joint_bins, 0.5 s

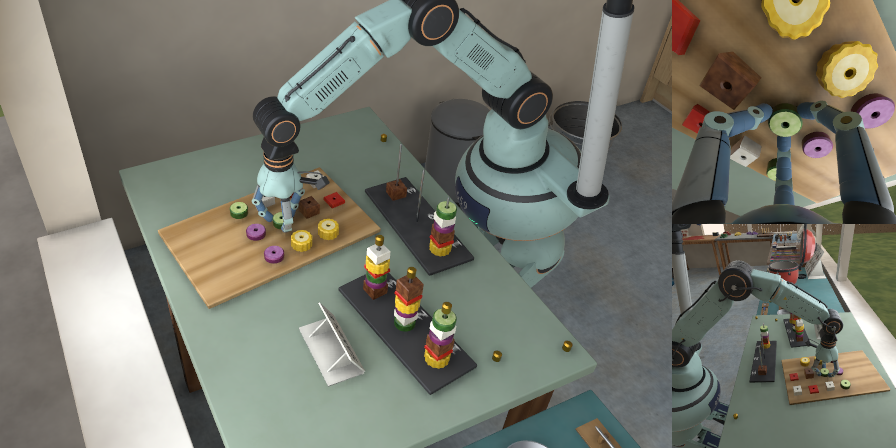R joints 0 31 83 0 56 -22, 541 3 28, -1 0 -100, 92 38 -1, 35, tips 0 -24 146, 23 13 147, -23 13 147. Torso joints 191. Base. Camera 927 1045 1054, -32 -65 -69, -90 43 2

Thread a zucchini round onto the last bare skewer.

125 112 135 127 137 131 34 128 130 128 125 127 127 130 126 127 128 128 128 128
